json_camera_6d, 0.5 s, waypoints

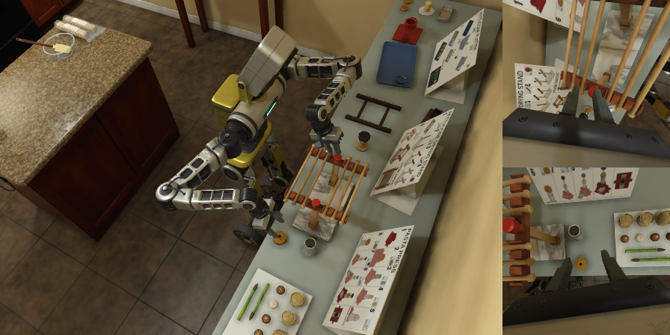R 99 224 1400, 52 57 64, -33 82 -47, 55. L 324 -62 1466, 45 63 64, -76 -10 64, 25. Base. Camera 1572, -10 -53 -84
{"right": {"position": [0.099, 0.224, 1.400], "rotation": [0.790, -0.031, -0.613, -0.332, 0.818, -0.469], "gripper": 0.055}, "left": {"position": [0.324, -0.062, 1.466], "rotation": [-0.466, 0.772, -0.432, -0.762, -0.102, 0.640], "gripper": 0.025}, "base": [0.000, 0.000, 0.000]}

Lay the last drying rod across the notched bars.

{"right": {"position": [0.099, 0.224, 1.400], "rotation": [0.790, -0.030, -0.613, -0.333, 0.818, -0.469], "gripper": 0.055}, "left": {"position": [0.318, -0.138, 1.471], "rotation": [-0.463, 0.775, -0.429, -0.765, -0.106, 0.635], "gripper": 0.025}, "base": [0.000, 0.000, 0.000]}
